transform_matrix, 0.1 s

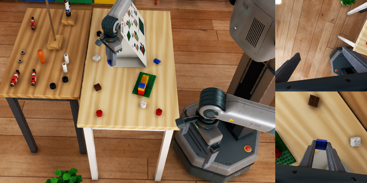R 621 -382 92, 0 0 -100, 22 -97 0, 31. L 635 369 403, 0 0 -100, 0 -100 0, 128. Base. Camera 1077 725 1365, -31 -53 -79, -89 44 5
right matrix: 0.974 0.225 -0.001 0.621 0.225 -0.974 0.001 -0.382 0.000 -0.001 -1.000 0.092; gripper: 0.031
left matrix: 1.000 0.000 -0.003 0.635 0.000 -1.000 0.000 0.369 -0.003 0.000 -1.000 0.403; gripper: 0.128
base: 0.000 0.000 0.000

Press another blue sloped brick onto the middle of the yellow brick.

right matrix: 0.914 0.407 -0.002 0.595 0.407 -0.914 0.000 -0.319 -0.001 -0.001 -1.000 0.101; gripper: 0.000
left matrix: 1.000 0.000 -0.003 0.635 0.000 -1.000 -0.001 0.369 -0.003 0.001 -1.000 0.403
